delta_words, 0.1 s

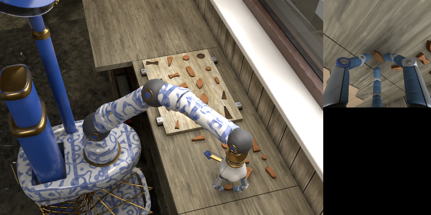R 226 1108 627, 0 100 0, 88 0 48, 38, tips 0 -27 146, 23 13 146, -23 13 147. Base. Camera 1943, 0 75 66, 100 0 0

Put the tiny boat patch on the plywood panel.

R down 10 open 1t500500500i500500500m500500500 B500500500
